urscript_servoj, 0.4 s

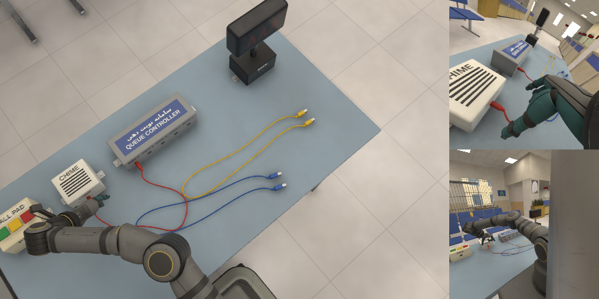R joints 10 74 68 63 81 -101 -31, 601 86 90, 28 -3 -96, -10 -100 0, 60, tips 13 -9 103, 13 89 104, 5 37 62. Torso joints 531. Base. Camera 180 -60 1183, 27 -22 -94, -64 -77 0
servoj([0.1664, 1.2936, 1.1921, 1.0964, 1.4133, -1.7643, -0.5438])
rq_move(66)
set_thumb([0.013, -0.009, 0.103])
set_index([0.013, 0.089, 0.104])
set_middle([0.005, 0.037, 0.062])
set_torso([0.531])
set_base([0.000, 0.000, 0.0000])

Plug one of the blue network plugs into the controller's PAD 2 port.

servoj([0.1694, 1.2765, 1.1993, 1.0982, 1.4218, -1.7754, -0.5528])
rq_move(127)
set_thumb([0.013, 0.005, 0.104])
set_index([0.013, 0.077, 0.105])
set_middle([0.005, 0.037, 0.063])
set_base([0.000, 0.000, 0.0002])
